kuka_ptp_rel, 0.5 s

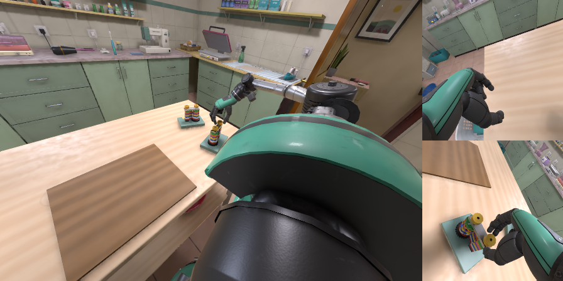R joints 75 107 -82 71 138 -71 -82, 321 -650 924, 0 0 -100, 81 58 0, 31, tips 15 24 124, 24 69 126, 7 70 126, -10 41 64, -22 40 58. L joints 83 76 -67 106 81 -60 35, 549 302 1001, 0 -26 -97, -100 0 0, 31, tips 15 -15 124, 15 -79 125, 6 -44 74, -10 -40 66, -21 -39 60. Torso joints 232. Base. Head -61 36. Camera 103 -77 1293, 31 -71 -63, -87 -49 12

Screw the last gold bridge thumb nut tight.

R: PTP_REL {A1 1.25, A2 -15.96, A3 6.60, A4 -22.12, A5 -10.23, A6 -27.90, A7 -29.18}
R: GRIP(20.2)
R: SET_thumb({thumb_x 0.0, thumb_y 5.3, thumb_z 0.0})
R: SET_index({index_x 0.0, index_y -5.0, index_z -0.5})
R: SET_middle({middle_x -1.0, middle_y -5.9, middle_z 0.0})
R: SET_ring({ring_x 0.0, ring_y 0.0, ring_z 1.1})
R: SET_little({little_x 0.8, little_y -0.5, little_z 1.3})
L: PTP_REL {A1 0.02, A2 0.22, A3 0.04, A4 0.31, A5 0.00, A6 0.01, A7 0.12}
L: GRIP(31.2)
